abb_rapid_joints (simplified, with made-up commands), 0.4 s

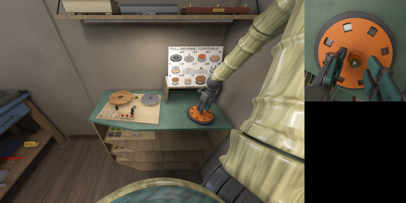R joints 161 30 -39 118 -19 -29 -20, 465 -645 72, 1 0 -100, -17 -99 0, 44. Torso joints 634. Camera 127 -41 614, 69 -36 -63, -46 -89 0
MoveAbsJ [161.0,30.2,-39.0,118.2,-19.2,-29.0,-20.2], v10, fine, tool0;
g_MoveTo 44.1;
Set_torso [634.2];

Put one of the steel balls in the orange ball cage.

MoveAbsJ [164.2,26.8,-38.3,118.5,-17.7,-33.4,-19.6], v150, fine, tool0;
g_MoveTo 41.1;
